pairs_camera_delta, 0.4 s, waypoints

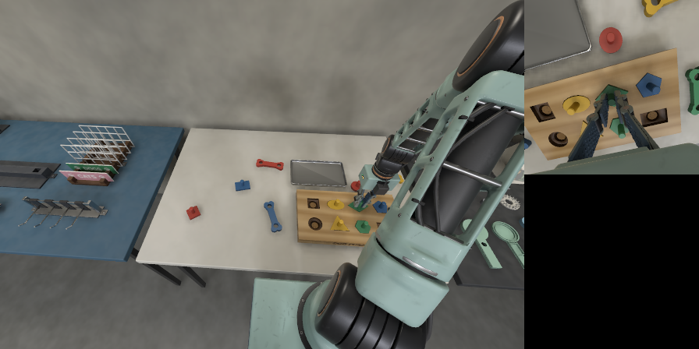R 369 104 791, 0 61 79, 100 5 -4, 15. Base. Camera 751, 0 -61 -79

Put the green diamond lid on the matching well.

position x=+0 y=+3 z=+3 rotation rx=+0.1 ry=+0.1 rz=+0.0 grip=+13
